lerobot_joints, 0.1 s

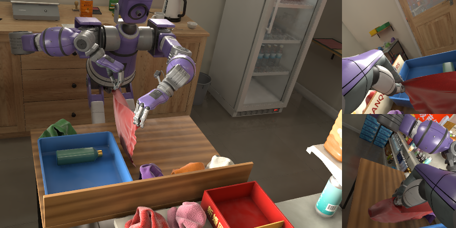R joints 130 73 -77 129 108 -57 -4, 419 -135 228, 8 15 -99, 46 87 17, 0, tips 14 44 125, 22 51 126, 4 47 126, -12 47 122. L joints 127 -3 -77 29 115 -55 -33, 695 -133 227, 4 -33 -94, -50 81 -31, 0, tips 14 -39 125, 19 -50 125, 5 -48 126, -12 -46 122. Torso joints 337. Base. Camera 1686 -533 927, -75 40 -52, 38 91 16
{"right_j1.pos": 130.5, "right_j2.pos": 73.1, "right_j3.pos": -77.1, "right_j4.pos": 129.1, "right_j5.pos": 108.2, "right_j6.pos": -57.4, "right_j7.pos": -4.5, "right_grip.pos": 0, "right_thumb_x.pos": 13.6, "right_thumb_y.pos": 43.6, "right_thumb_z.pos": 124.7, "right_index_x.pos": 21.8, "right_index_y.pos": 51.3, "right_index_z.pos": 126.0, "right_middle_x.pos": 3.8, "right_middle_y.pos": 46.8, "right_middle_z.pos": 125.5, "right_ring_x.pos": -12.4, "right_ring_y.pos": 46.8, "right_ring_z.pos": 121.6, "left_j1.pos": 127.1, "left_j2.pos": -2.8, "left_j3.pos": -77.4, "left_j4.pos": 29.5, "left_j5.pos": 115.2, "left_j6.pos": -54.9, "left_j7.pos": -32.7, "left_grip.pos": 0, "left_thumb_x.pos": 13.9, "left_thumb_y.pos": -39.4, "left_thumb_z.pos": 125.0, "left_index_x.pos": 19.0, "left_index_y.pos": -50.0, "left_index_z.pos": 125.4, "left_middle_x.pos": 4.8, "left_middle_y.pos": -47.9, "left_middle_z.pos": 126.0, "left_ring_x.pos": -12.4, "left_ring_y.pos": -46.5, "left_ring_z.pos": 121.6, "t1.pos": 337.1, "forward.pos": 0.0, "left.pos": 0.0, "turn_left.pos": 0.0}

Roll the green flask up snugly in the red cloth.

{"right_j1.pos": 129.0, "right_j2.pos": 71.6, "right_j3.pos": -78.5, "right_j4.pos": 130.5, "right_j5.pos": 104.3, "right_j6.pos": -55.8, "right_j7.pos": -1.8, "right_grip.pos": 0, "right_thumb_x.pos": 16.0, "right_thumb_y.pos": 59.6, "right_thumb_z.pos": 118.7, "right_index_x.pos": 20.3, "right_index_y.pos": 41.5, "right_index_z.pos": 122.6, "right_middle_x.pos": 4.4, "right_middle_y.pos": 42.4, "right_middle_z.pos": 123.2, "right_ring_x.pos": -12.4, "right_ring_y.pos": 47.5, "right_ring_z.pos": 121.6, "left_j1.pos": 126.9, "left_j2.pos": -0.9, "left_j3.pos": -82.2, "left_j4.pos": 31.8, "left_j5.pos": 118.6, "left_j6.pos": -53.7, "left_j7.pos": -32.9, "left_grip.pos": 0, "left_thumb_x.pos": 16.8, "left_thumb_y.pos": -60.0, "left_thumb_z.pos": 117.2, "left_index_x.pos": 19.3, "left_index_y.pos": -37.9, "left_index_z.pos": 120.5, "left_middle_x.pos": 4.6, "left_middle_y.pos": -42.0, "left_middle_z.pos": 122.4, "left_ring_x.pos": -12.5, "left_ring_y.pos": -47.0, "left_ring_z.pos": 121.7, "t1.pos": 337.5, "forward.pos": -0.1, "left.pos": 0.1, "turn_left.pos": 0.0}
